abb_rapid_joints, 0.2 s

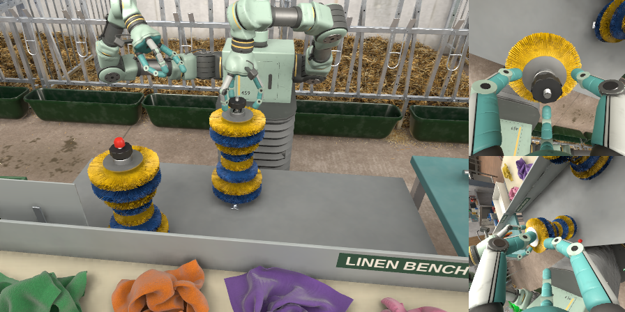R joints 99 58 -39 105 -111 120 -13, 446 -259 420, 46 56 -69, -67 -28 -68, 54, tips 0 -28 147, 3 1 145, -63 37 147. L joints 132 4 -104 69 -84 112 -9, 477 -42 354, 4 -8 -100, 82 -57 7, 88, tips 0 52 147, 45 -26 147, -44 -26 146. Torso joints 193. Base. Camera 1411 49 807, -82 -9 -57, -11 99 0
T_ROB_R: MoveAbsJ [99.1,58.5,-39.3,105.3,-111.0,119.9,-12.6], vmax, fine, tool0;
T_ROB_R: g_MoveTo 53.9;
T_ROB_R: Set_thumb [0.0,-28.3,146.8];
T_ROB_R: Set_index [3.2,0.9,144.6];
T_ROB_R: Set_middle [-63.3,36.7,146.8];
T_ROB_L: MoveAbsJ [132.1,3.7,-103.8,68.9,-83.8,111.7,-9.2], vmax, fine, tool0;
T_ROB_L: g_MoveTo 88.0;
T_ROB_L: Set_thumb [0.0,52.0,146.9];
T_ROB_L: Set_index [45.4,-26.3,146.9];
T_ROB_L: Set_middle [-44.4,-26.0,146.3];
Set_torso [193.3];
Set_base [0.0,0.0,0.0];

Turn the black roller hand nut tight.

T_ROB_R: MoveAbsJ [99.1,58.4,-39.3,105.4,-111.1,119.9,-12.5], vmax, fine, tool0;
T_ROB_R: g_MoveTo 53.5;
T_ROB_R: Set_thumb [0.0,-28.4,146.5];
T_ROB_R: Set_index [3.4,1.4,144.9];
T_ROB_R: Set_middle [-62.9,36.6,146.9];
T_ROB_L: MoveAbsJ [132.9,7.4,-102.0,77.0,-83.3,109.5,-3.2], vmax, fine, tool0;
T_ROB_L: g_MoveTo 87.7;
T_ROB_L: Set_thumb [0.0,52.2,146.9];
T_ROB_L: Set_index [46.2,-26.6,146.2];
T_ROB_L: Set_middle [-44.5,-26.2,146.3];
Set_base [0.0,0.1,0.0];
